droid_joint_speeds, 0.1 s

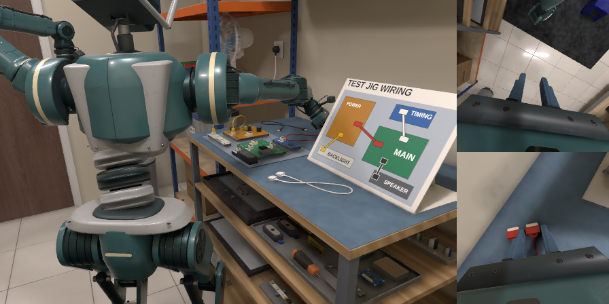R joints 79 44 -97 36 -126 86 108, 516 -634 16, -23 -66 -71, -94 33 0, 33. L joints 5 132 8 123 132 -79 75, 315 326 242, -1 0 -100, -71 70 1, 30. Torso joints 334. Base. Camera -809 -331 424, 94 10 -33, 9 -99 -4

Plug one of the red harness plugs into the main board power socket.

[0.00, 0.02, 0.00, 0.02, 0.00, -0.02, 0.01, 1.00, -0.01, 0.00, 0.00, 0.00, 0.00, 0.00, 0.00, 0.73, 0.000, 0.000, 0.000, 0.00]
